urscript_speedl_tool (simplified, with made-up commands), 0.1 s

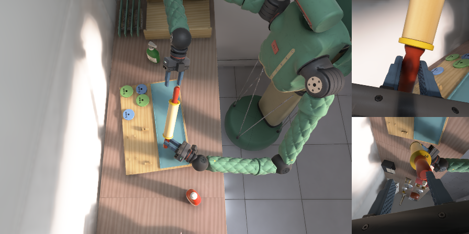R -72 1124 561, -20 78 -59, 84 45 30, 53. L -118 1407 360, -82 -20 53, 32 61 72, 27. Base. Camera 1607, -5 94 33, 100 5 0

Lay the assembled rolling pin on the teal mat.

right: speedl(in_tool([0.012, -0.045, -0.047, 0.00, 0.00, 0.00]), a=5)
right: rq_move(132)
left: speedl(in_tool([-0.004, 0.000, 0.003, 0.00, 0.00, 0.00]), a=5)
left: rq_move(255)
set_base([0.000, 0.000, 0.00])
